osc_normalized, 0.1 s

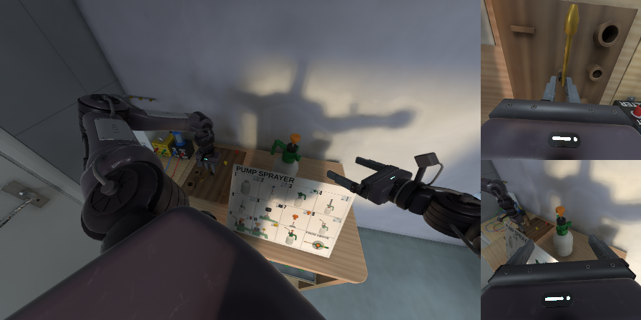R 537 75 346, 25 89 -37, 96 -27 0, 110. L 335 542 67, 0 0 -100, -55 83 0, 18. Base. Head 48 48. Camera 108 62 713, 44 50 -75, 75 -67 0

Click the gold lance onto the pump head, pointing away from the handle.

[0.000, 0.000, 0.000, 0.000, 0.000, 0.000, -1.00, 0.000, 0.000, 0.000, 0.000, 0.000, 0.000, 0.67, 0.000, 0.000, 0.000, 0.000, 0.000]
